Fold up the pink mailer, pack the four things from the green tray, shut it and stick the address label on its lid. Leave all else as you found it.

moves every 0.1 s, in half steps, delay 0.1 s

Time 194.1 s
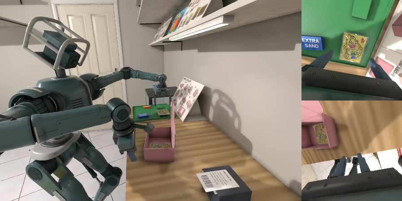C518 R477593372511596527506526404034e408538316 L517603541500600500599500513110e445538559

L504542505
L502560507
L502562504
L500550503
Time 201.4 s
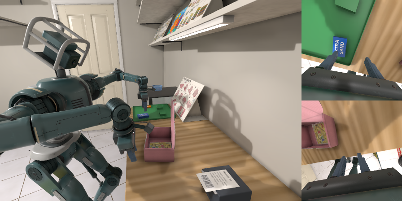C518 R477593372511596527506526404034e408538316 L480602524501600500523500403082e425544572

L485504541
L495502514502498501500
hold
L502500501
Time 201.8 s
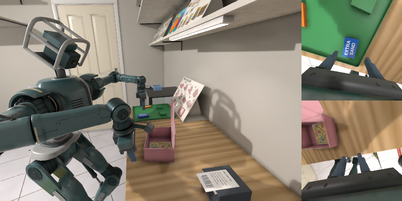C518 R477593371511596527506526404034e408538316 L476603531500600500526500403082e415548576

L502504501
L499524504
L498546506500498500500
L497564508
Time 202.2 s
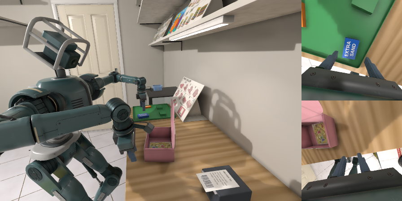C518 R477593371511596527506526404034e408538316 L477607532500600501526500403082e415548576

L497572508500498500500
L498562503
L500542500500498500469
L500520500
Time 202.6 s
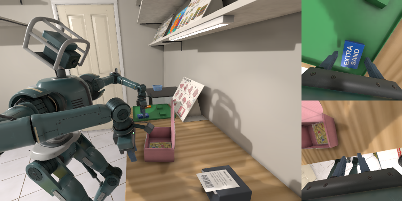C518 R477593372511596527506526404034e408538316 L476621533500600501527501404082e416550576

hold
hold
hold
hold
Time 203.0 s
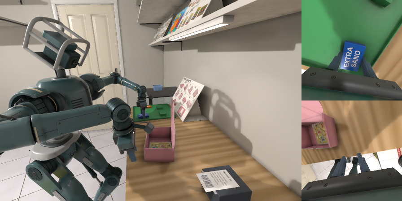C518 R477593372511596527506526404034e408538316 L476622533500600501528501404055e417550575

hold
L500500500498500499495
hold
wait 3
L500478500
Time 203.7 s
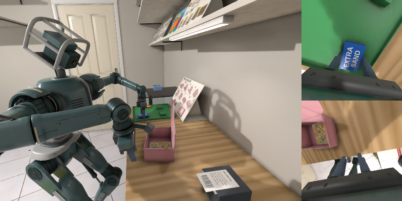C518 R477593372511596527506526404034e408538316 L476622533500600500528500404055e416550576

L501454498
L503434492500502500500
L509424482502504501500
L520432455502506501500e542470484
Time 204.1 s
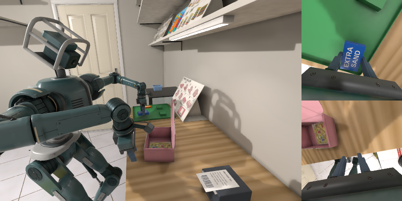C518 R477593372511596527506526404034e408538316 L476614532501600500527500404055e415549576

L533452425500510500500e569456474
L545468399500514500500e595450456
L550482382500516500500e609454436
L554486373500516500500e610458422
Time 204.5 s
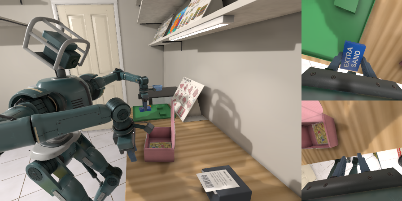C518 R477593372511596527506526404034e408538316 L483602517500600501520501402055e429541570

L555486372498516499500e603466412
L552486372498516499500e593472402
L549488370498516499500
L542492369498514499500
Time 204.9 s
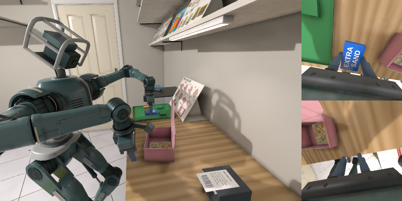C518 R477593372511596527506526404034e408538316 L494599490500600501508501400055e452533550

L536498367498514499500
L526504367498514499500
L520510365498512499500e543502378
L516516377498508499500
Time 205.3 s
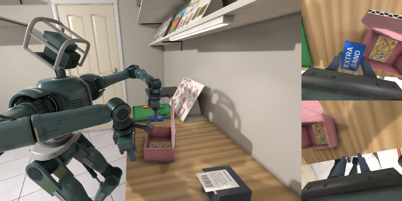C518 R477593372511596527506526404034e408539316 L501598461500600501498501400055e466533526

L516520395498506499500
L514522423
L511518448
L508510476
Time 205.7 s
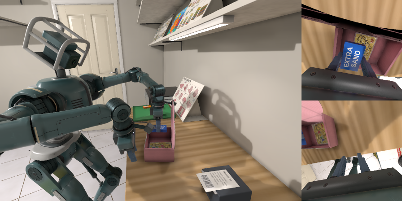C518 R477593371511596527506526404034e408538316 L504602438499600501493500400055e471535504

hold
hold
hold
hold
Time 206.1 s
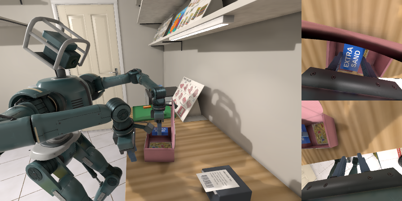C518 R477593372511596527506526404034e408538316 L505603434500600500493500400055e471537501

L500510500
L500522500
L500540500
L500552500
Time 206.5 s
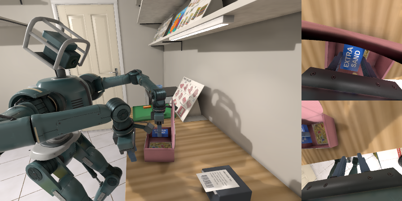C518 R477593372511596527506526404034e408538316 L505607434500600500493500400055e471538501

L497556500
L499550502
L500536500
L500520500501500498514
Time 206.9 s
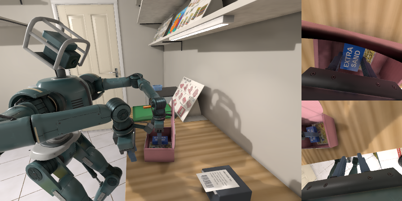C518 R477593372511596527506526404034e408538316 L505618435500600500493500400055e472544500

L500510500501500498512
L500502500500500500500
L500500500
hold
hold
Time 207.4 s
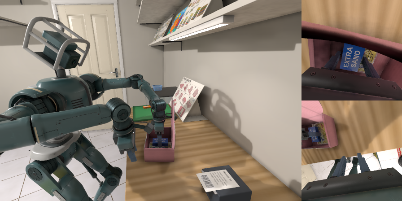C518 R477593372511596527506526404034e408538316 L505620434500600500493500400067e472545499

L499472502
L498444503
L496422512
L493416530500498500497e491446536
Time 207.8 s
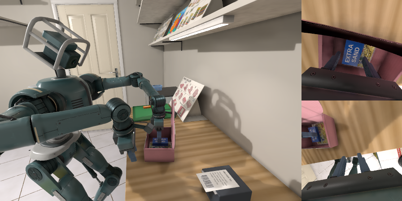C518 R477593372511596527506526404034e408538316 L504612435500600500493500400067e472542500

L488432566500496500500
L487460602500494500500
L485482628500492503500
L484492640500492503497
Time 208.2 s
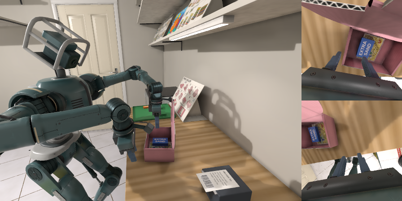C518 R477593372511596527506526404034e408538316 L502599452501600500496500400064e469533515

L483496644502492501500
L481500643502492501500e440498612
L480504642502492501500
L479506643500490500500
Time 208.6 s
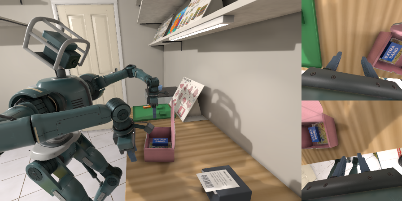C518 R477593372511596527506526404034e408538316 L498599483501600500503500400061e458532542

L476508647500490500500
L476508644502492501500
L478506641502492501500
L480506642502492501500
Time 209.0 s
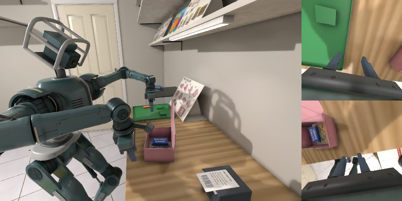C518 R477593372511596527506526404034e408539316 L494600514501600500509500400061e440538563

L477508645502490501500
L479508643502490501500
L480508645502492501500
L479506643502492501500
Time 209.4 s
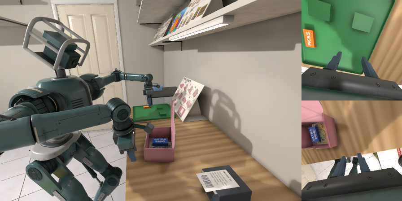C518 R477593372511596527506526404034e408539316 L489601545500600500516500401061e421546574

L479506643502492501500
L479506636502492501500
L483506617503492500500
L487504588501494498500
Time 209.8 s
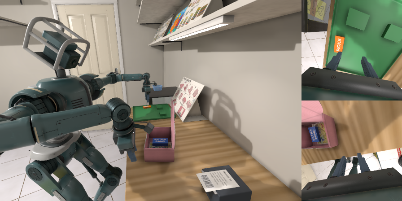C518 R477593372511596527506526404034e408539316 L484603575500600500522500402061e410550577

L494502548
hold
hold
hold
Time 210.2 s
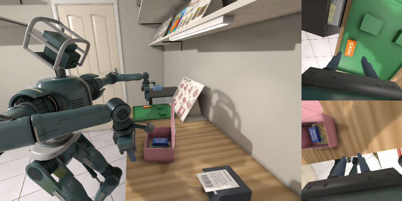C518 R477593372511596527506526404034e408538316 L483603584500600500524499403061e408551577

L500524503502502501500
L498548506502504501500
L497566508500504500500
L498572506498504499500
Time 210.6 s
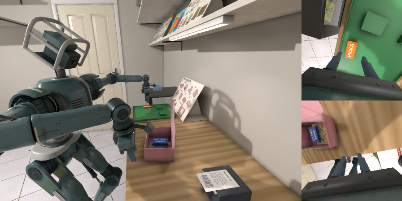C518 R477593372511596527506526404034e408538316 L483610585500600500522500402061e408551577

L498562503
L499542502500502500471
L500520500
hold
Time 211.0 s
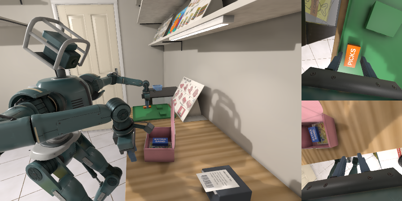C518 R477593372511596527506526404034e408538316 L483622585500600500520500402051e409551577

hold
hold
hold
hold
L500500500500500500496
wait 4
L500478500
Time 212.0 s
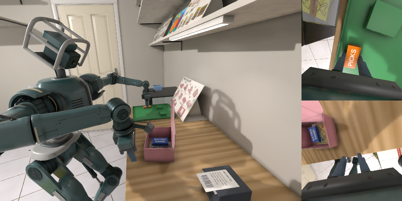C518 R477593372511596527506526404034e408538316 L483622585500600500520500402035e410551577

L501452498
L503430490
L504424478
L509438447500502500500
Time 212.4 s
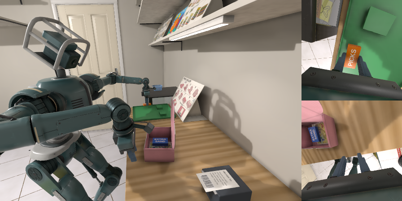C518 R477593372511596527506526404034e408538316 L483613584500600500520500402035e408551577

L514458413500506500500
L520476385500508500500
L521488367500508500500
L522492359499506502500
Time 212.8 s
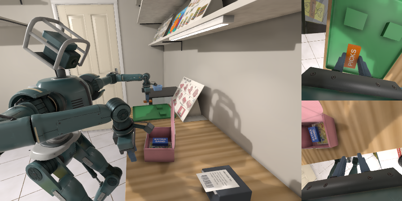C518 R477593372511596527506526404034e408538316 L486603567501600501517500401035e411550577

L523492358499506502500e564476478
L523492361498508499500e573470472
L522490362498508499500
L522490362499508502500
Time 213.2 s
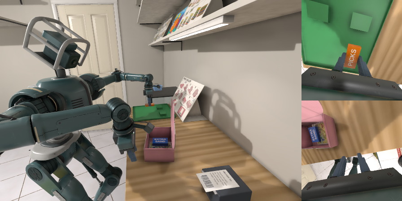C518 R477593372511596527506526404034e408538316 L491601536500600501511501401035e424545572

L523492361499508502500
L523492361498508499500
L523492361498506499500e587476423
L523492361498506499500e583472412
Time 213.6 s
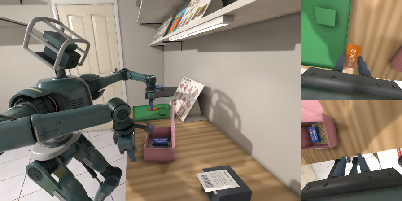C518 R477593372511596527506526404034e408538316 L495599506500600501505501400035e444541561

L521494361498508499500
L518496361498508499500
L515498359500506500500
L512502360500506500500
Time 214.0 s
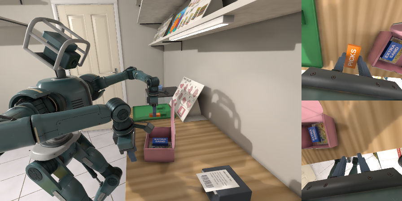C518 R477593372511596527506526404034e408539316 L499598476500600500500500400035e461536539

L510504358498506499500e543498378
L508508362498506499500
L508508362498506499500
L511514374498506499500
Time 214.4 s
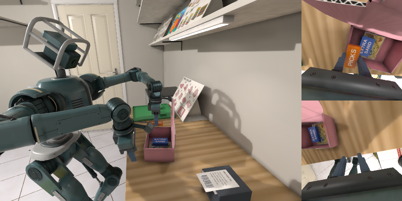C518 R477593372511596527506526404034e408538316 L501599445499600501496501400035e470536512

L512518392
L511520421
L511518448
L509510477500500497500
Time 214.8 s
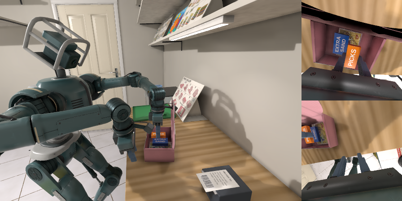C518 R477593371511596527506526404034e408538316 L503602421499600500493500400035e471541488

hold
hold
hold
hold
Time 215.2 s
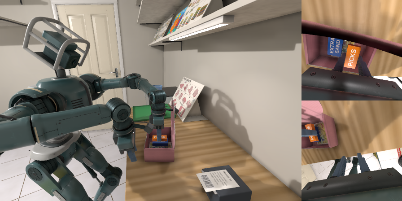C518 R477593372511596527506526404034e408538316 L504603418500600500493500400035e470542485

hold
L502500501
hold
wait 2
L500510500
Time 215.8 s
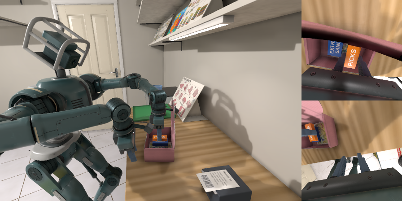C518 R477593372511596527506526404034e408538316 L504603418500600500493500400035e470542485

L502522501
L500540500
L500554500
L499556502
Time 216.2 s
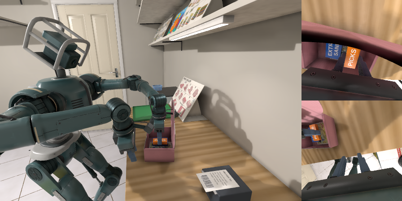C518 R477593372511596527506526404034e408538316 L504610418500600500493500400035e471545485

L499548502
L498536499
L500522500500500500514
L500510500500500500512
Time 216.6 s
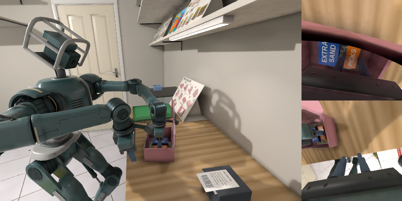C518 R477593372511596527506526404034e408538316 L504619418500600500493500400035e471550484

hold
hold
hold
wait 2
R508492503499512504500 L500474500
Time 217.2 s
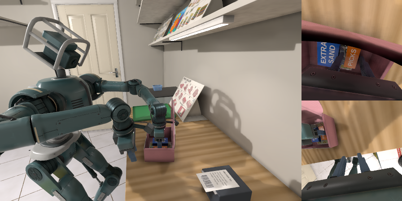C518 R477593372511596527506526404034e408538316 L504620418500600500493500400047e471551484

R517480507497528508503 L499448502
R526470512496540512500 L497422508500496500500
R532464514497548515500 L494410518500490500500
R533462517495554516500 L492408541500476500500e500438550
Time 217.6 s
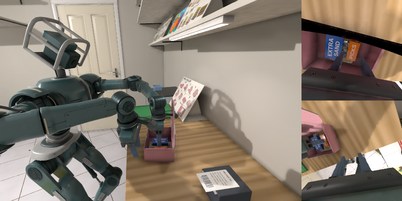C518 R481589373510597522483524404037e412536318 L503607419500600500495500400047e471546486

R533462517495554516500 L490420567500460500503
R533460517495554516500 L489430589502448501500
R533462517494554515500e539462541 L489434599502440501500
R534464518494554515503e538460546 L496438596500438503500
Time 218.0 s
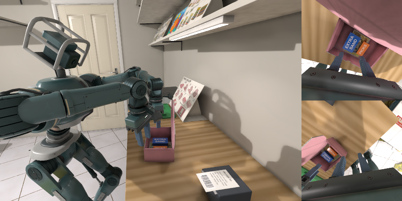C518 R489580377506599515443516419037e422529326 L501590435501600500526500404050e471533501

R539466519495554514500 L506442589500436500497
R543472519494554511500 L519448576502436501500
R546476519494554508500 L531452563502436501495
R551480522492554507500 L543454549502434501500
